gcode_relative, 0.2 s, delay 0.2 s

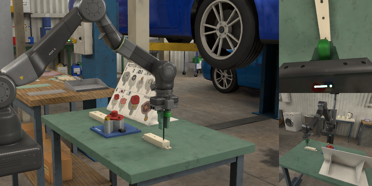R 663 -134 887, 0 2 -100, 100 1 0, 17. Base. Camera -172 -1338 1298, 51 84 -19, 86 -52 -1

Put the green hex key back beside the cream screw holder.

G91 G1 X0.1 Y-0.1 Z-4.4 A0.0 B0.0 C0.0 S0.0
